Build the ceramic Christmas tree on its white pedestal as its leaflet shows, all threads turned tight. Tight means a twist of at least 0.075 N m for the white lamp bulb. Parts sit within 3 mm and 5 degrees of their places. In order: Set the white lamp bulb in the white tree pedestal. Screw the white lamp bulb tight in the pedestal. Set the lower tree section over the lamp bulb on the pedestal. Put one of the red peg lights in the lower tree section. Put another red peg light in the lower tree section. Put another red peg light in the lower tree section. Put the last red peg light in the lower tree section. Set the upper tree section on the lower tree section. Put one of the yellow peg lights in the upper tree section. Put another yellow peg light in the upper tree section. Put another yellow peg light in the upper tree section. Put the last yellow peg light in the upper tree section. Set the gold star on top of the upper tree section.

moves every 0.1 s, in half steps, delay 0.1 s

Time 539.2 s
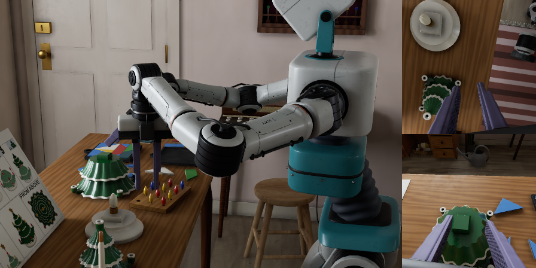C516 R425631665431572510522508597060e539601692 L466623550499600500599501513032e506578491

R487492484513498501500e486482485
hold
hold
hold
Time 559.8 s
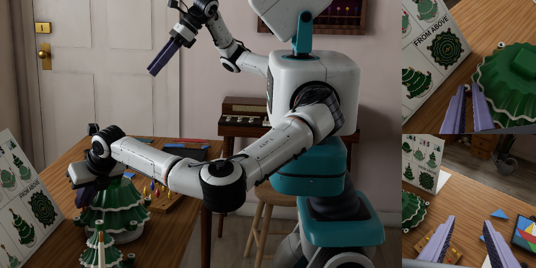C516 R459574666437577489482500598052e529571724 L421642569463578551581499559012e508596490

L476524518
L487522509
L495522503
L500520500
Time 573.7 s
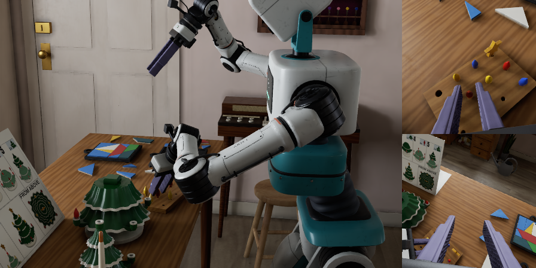C516 R459574666437577489482500598052e529571724 L465663638465581547579499561026e496611531

hold
L500500500500500500474
hold
hold
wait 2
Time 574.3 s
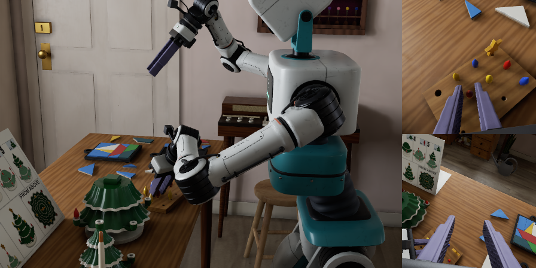C516 R459574666437577489482500598052e529571724 L465663638465581547579499561012e496611531

hold
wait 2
L500482500
L500464500
L502452499
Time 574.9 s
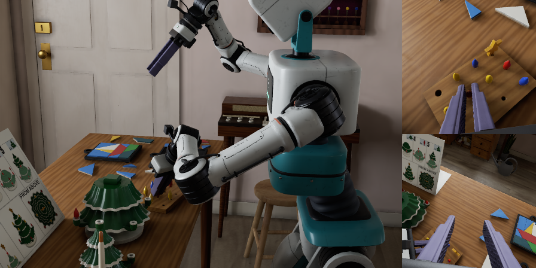C516 R459574666437577489482500598052e529571724 L465660638465581547579499561012e495609531

L501450497
L502460482
L504472462
R500500500 L506472439500498500500
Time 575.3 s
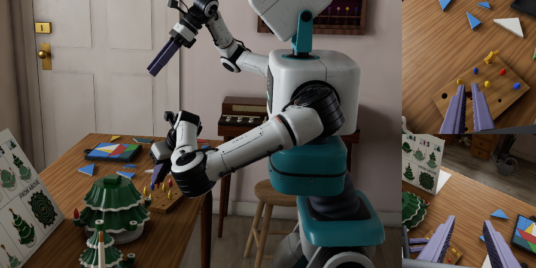C516 R459574666437577488482500598052e529571724 L465652636465581547579500561012e494606530

L508470421
L509468411500498500500e513476415
L508470406500496500500
L506474403499496498500
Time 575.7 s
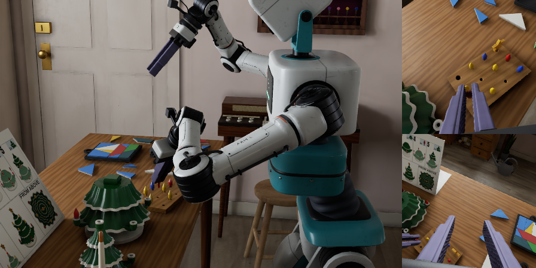C516 R459574666437577488482500598052e529571724 L467644617463580547578500562012e498601509

L503478402
L500480402499498498500
L499484403500496500500
L496488407
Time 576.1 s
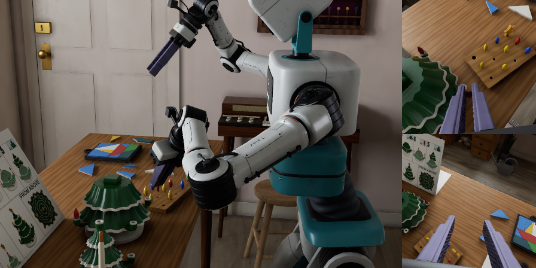C516 R459574666437577488482500598052e529571724 L468639598463581546577499564012e505597494

L497492416499498498500e555466435
L497494437499498498500
L497496459
L497498478
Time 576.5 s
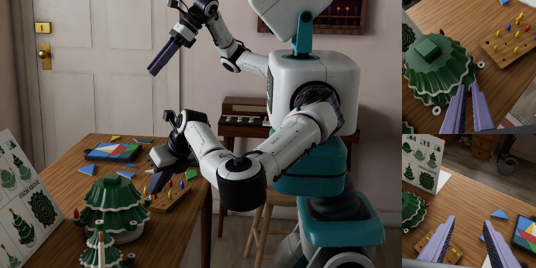C516 R459574666437577488482500598052e529571724 L467637580462581545576499565012e518590478

hold
L500500500
hold
L499502498
L489506490
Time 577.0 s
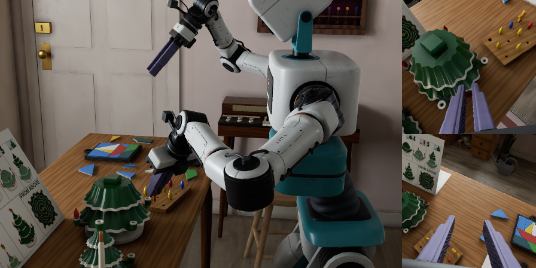C516 R459574666437577489482500598052e529571724 L467637578462581545576499565012e519590478

L478512481
L468520473
L461524466
L459524462498498501500
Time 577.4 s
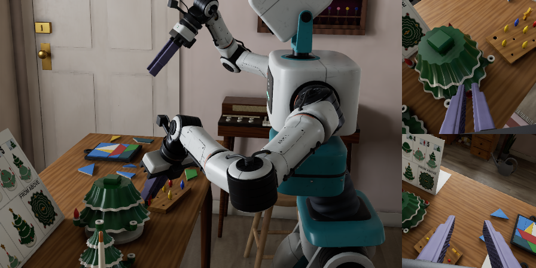C516 R459574666437577489482500598052e529571724 L463639574462581545576499565012e521590476

L461522466
L472522475
L486522485
L494520494
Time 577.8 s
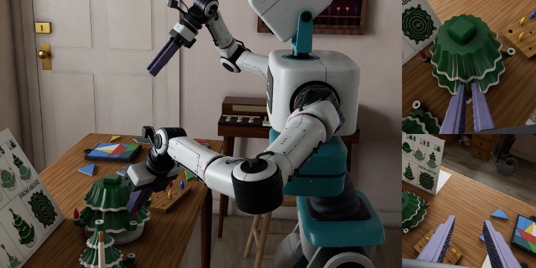C516 R459574666437577489482500598052e529571724 L454645567462581544575500566012e523591475

L498518497
L500518500
L500516500
L500510500
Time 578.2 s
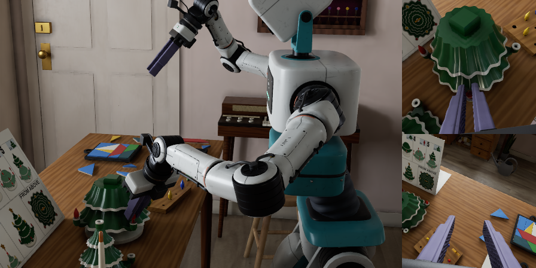C516 R459574666437577489482500598052e529571724 L454649566461581544575500566012e523592475

hold
hold
L500500500500500500510
L500500500500500500507
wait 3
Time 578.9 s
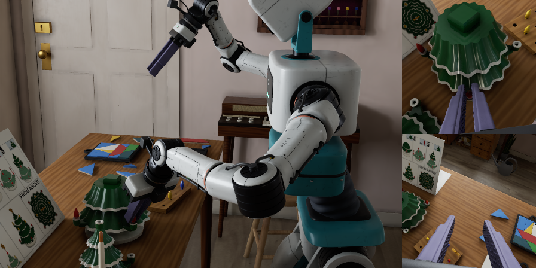C516 R459574666437577489482500598052e529571724 L454650566461581544575500566018e524592475

hold
hold
hold
hold
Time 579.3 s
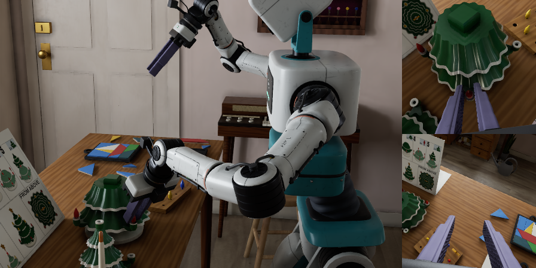C516 R459574666437577489482500598052e529571724 L454650566461581544575500566019e524592475

L500480500
L501462502
L506454506500502500500
L516458513500504500500
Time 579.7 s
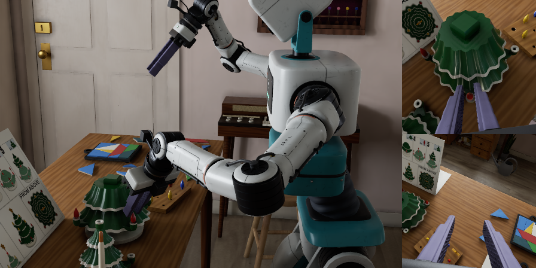C516 R459574666437577489482500598052e529571724 L455644567461581544576500566019e523590475

L531462532502508499500
L546470556503514501503e482492509
L550480577501518502500
L547490591501518502504
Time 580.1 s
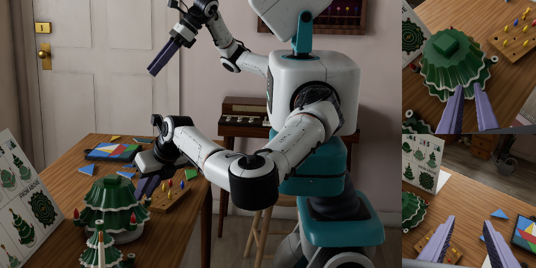C516 R459574666437577489482500598052e529571724 L462637576464580548580500560021e521589476

L536500598503518501500
L528508601502518499500
L522514603500516500500
L517516603501514502503
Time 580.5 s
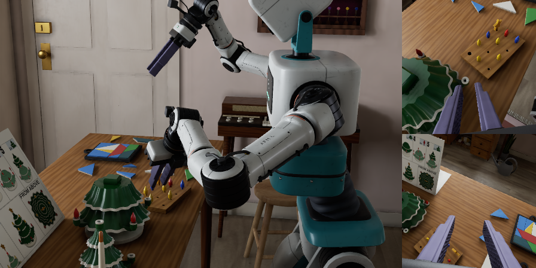C516 R459574666437577489482500598052e529571724 L469638597471580553588500548023e509594488

L515518603503516501500e455522577
L514520601503516501500e460518578
L511522600503514501500e467518584
L509522602504514502500
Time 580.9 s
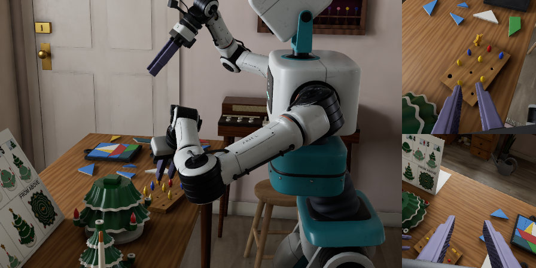C516 R459574666437577489482500598052e529571724 L473643623478579557593500537026e497600511

L509522602502514503500
L508524600501514502500
L507522595503514501500
L508520588503512501500
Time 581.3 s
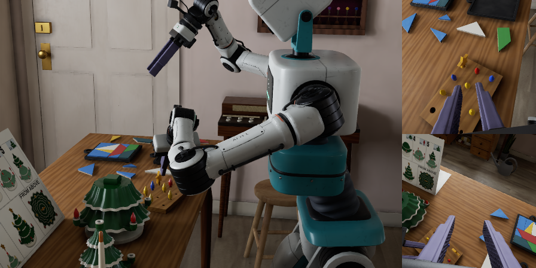C516 R459574666437577489482500598052e529571724 L474648645484578560596500526026e493603530

L505514566503510501500
L502510544
L500506519
hold
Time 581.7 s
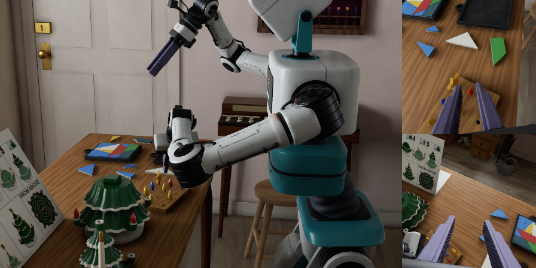C516 R459574666437577489482500598052e529571724 L475650655486578561598500522026e492604539

L500500500
L500500500500502500500
hold
hold
L495510508
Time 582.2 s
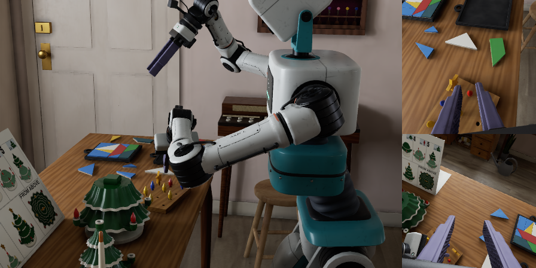C516 R459574666437577489482500598052e529571724 L475650656487578561598500521026e493604540

L493522514
L495530518
L495532515
L498532508
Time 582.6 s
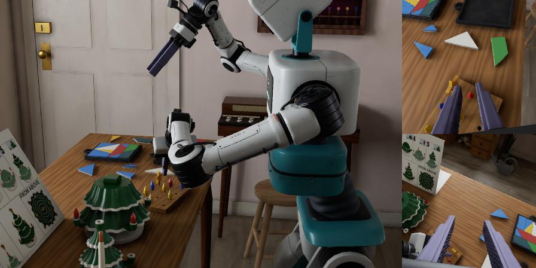C516 R459574666437577489482500598052e529571724 L474654658487578561598500521026e493606542

L501532502
L500528500
L500522500
L500514500
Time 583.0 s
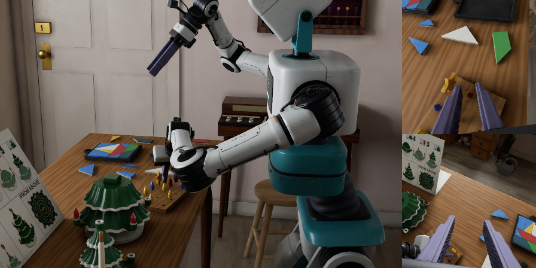C516 R459574666437577489482500598052e529571724 L474661659487578561598500521026e495609544

L500504500
hold
L500498500500498500474
hold
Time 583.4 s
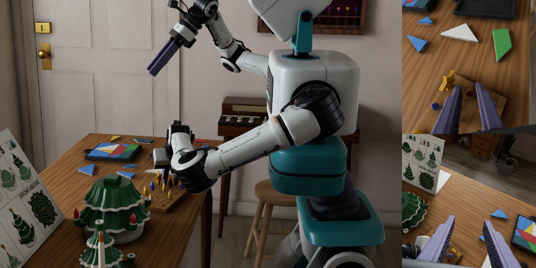C516 R459574666437577489482500598052e529571724 L474663659487578561598500521026e495610544

L500500500
hold
hold
hold
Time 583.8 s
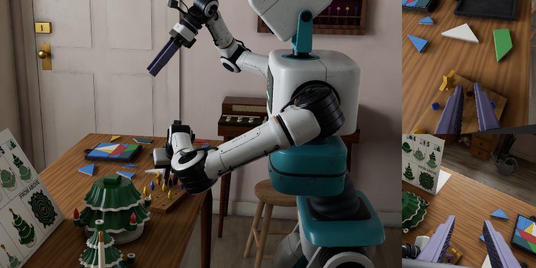C516 R459574666437577489482500598052e529571724 L474663659486578561598500522013e495610544

hold
hold
L500482500
L500466500
L500454500
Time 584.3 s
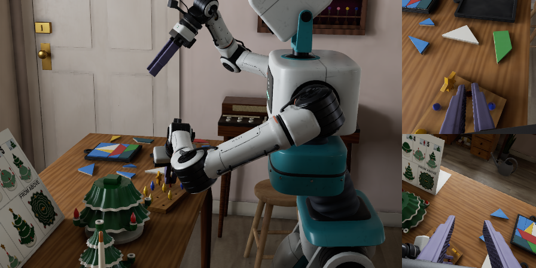C516 R459574666437577489482500598052e529571724 L474659659486578561598500522012e495608543

L501454497
L500462488500498500500
L500474474500494500500
L499478451500486500500
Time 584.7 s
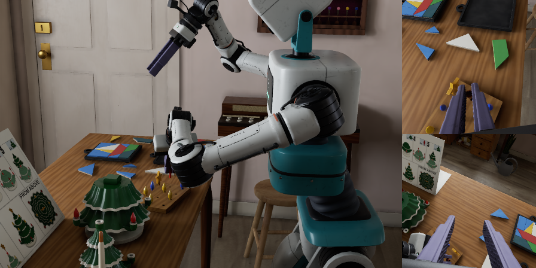C516 R459574666437577488482500598052e529571724 L474651657485578561597500523012e493605542

L500476431500482500500
L500474416500478500500
L499472410499476498500e504488426
L499470407499476498500
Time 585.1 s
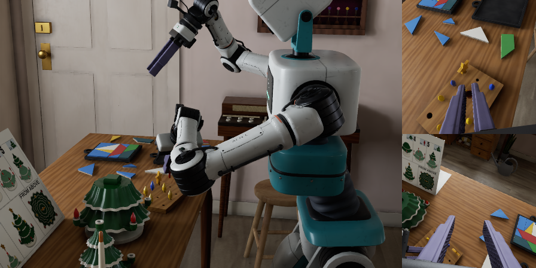C516 R459574666437577488482500598052e529571724 L474646641476577559593500537012e493605530

L499470407499476498500
L500474412499476498500
L499478422497478499500
L500482442497484499500
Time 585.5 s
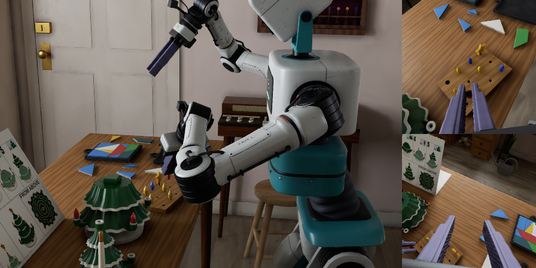C516 R459574666437577488482500598052e529571724 L474639620465578553584500555012e497602511

L499488462500490500500
L500494481
hold
hold
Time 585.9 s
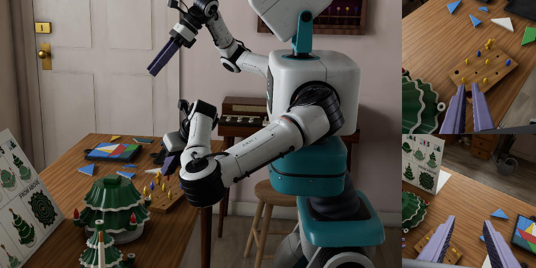C516 R459574666437577488482500598052e529571724 L474637615463578551581500559012e499601507

hold
L487506492
L476514482
L465520473
L458524468500498500500
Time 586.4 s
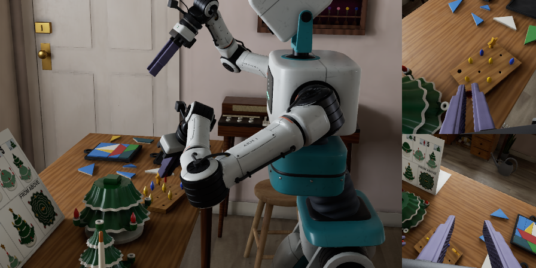C516 R459574666437577489482500598052e529571724 L471639612463578551581500559012e501601503

L455524467
L458524468
L470522476
L484520487498500501500
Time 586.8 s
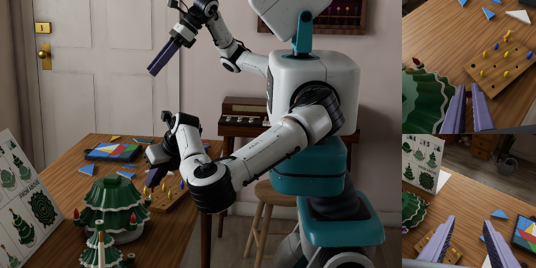C516 R459574666437577488482500598052e529571724 L462644606463578551581500559012e503601499

L493520493
L496520498
L498518501e500500500
L500516500
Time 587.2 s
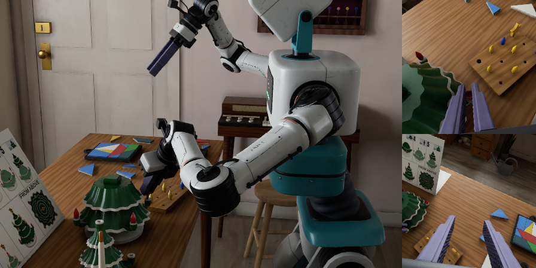C516 R459574666437577489482500598052e529571724 L460648604463578550581500559012e505602498

L500510500
L500504500
hold
hold
L500502500499500498510
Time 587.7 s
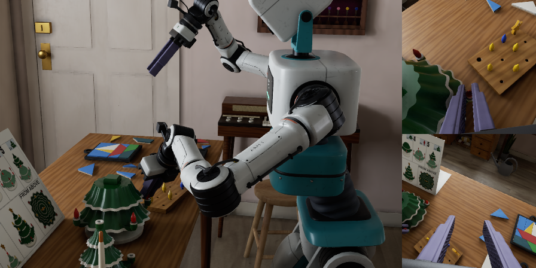C516 R459574666437577489482500598052e529571724 L460650604463578550581500559012e505603498

L500502500499500498507
hold
hold
hold
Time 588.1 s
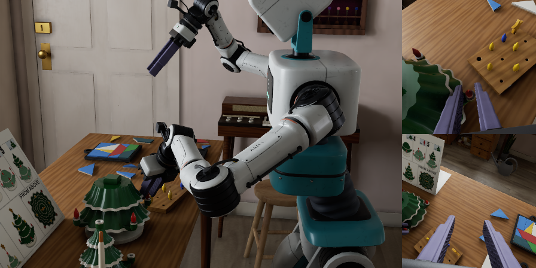C516 R459574666437577489482500598052e529571724 L460650604463578550581500559021e505602498

hold
hold
hold
L500480500
L500462500
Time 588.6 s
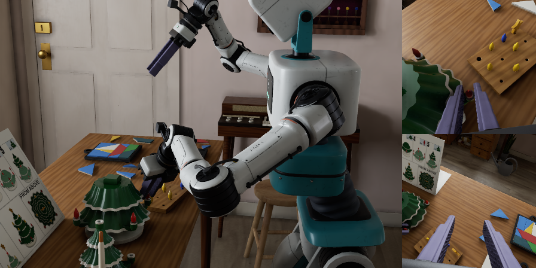C516 R459574666437577489482500598052e529571724 L460650604463578550581500559019e505602498

L503454493500496500500
L507454486500492500500
L515456471500484500500
L516462456500476500506
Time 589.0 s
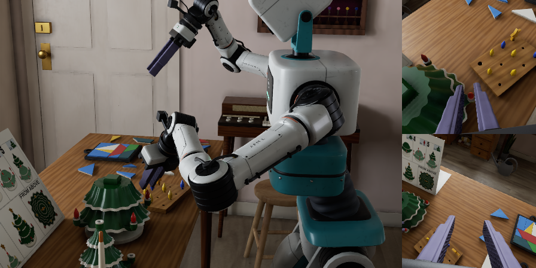C516 R459574666437577489482500598052e529571724 L461641602462578549579500562019e504599497

L512464442499470498500
L507466431499466498510
L500470426499464498500
L490476423499464498514
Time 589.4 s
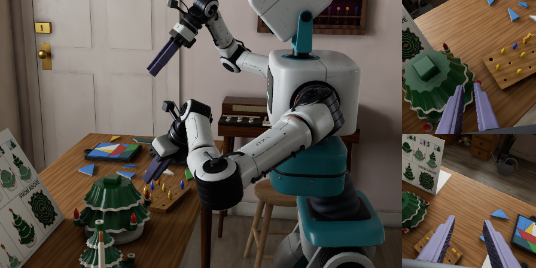C516 R459574666437577488482500598052e529571724 L464633590452579539564500577019e507596491

L481482419499466498500e522476469
L477484417499466498504
L473488415499464498500
L467490414499464498503
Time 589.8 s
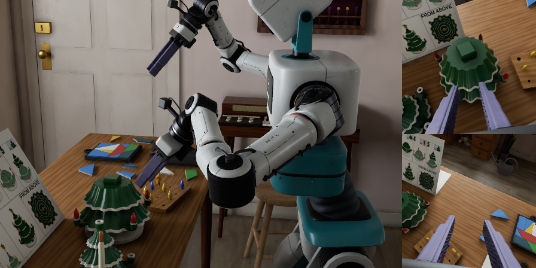C516 R459574666437577488482500598052e529571724 L460628570444579524538499593037e514590482

L464492411499464498500
L461492411499464498500
L461494411499466498500
L461496411499466498500
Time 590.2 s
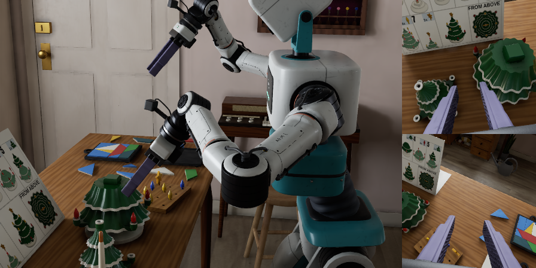C516 R459574666437577488482500598052e529571724 L452626551441580508511499599040e519588477

L463496414497466499500
L466496422497468499500e508484490
L474496443500476500500e506488494
L482496462500484500500
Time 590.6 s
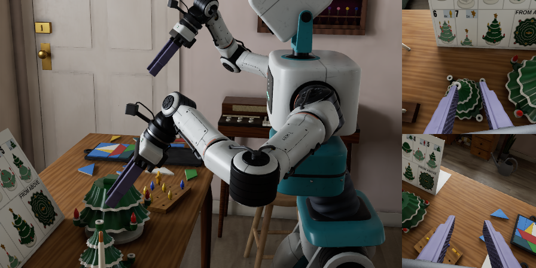C516 R459574666437577489482500598052e529571724 L444625533441581493487500599040e522585475

L492500481
hold
hold
hold
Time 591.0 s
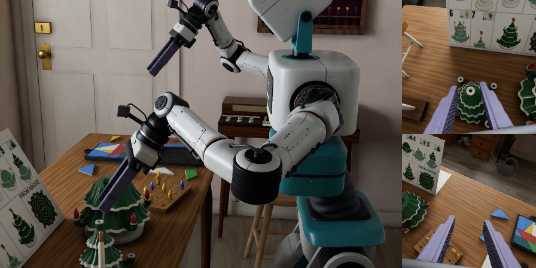C516 R459574666437577489482500598052e529571724 L443625530442581490483500598040e522585475

hold
L490516499
L482532498
L482540498
L484538498
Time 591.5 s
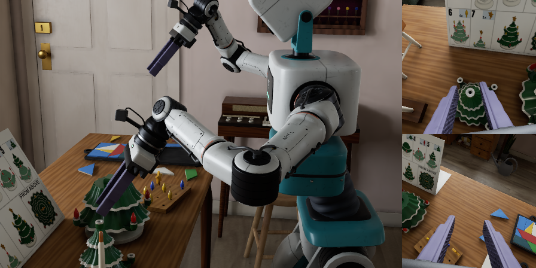C516 R459574666437577489482500598052e529571724 L440629529442581490483500599040e521587475

L492532498
L497526499500500500500
L500514500
hold
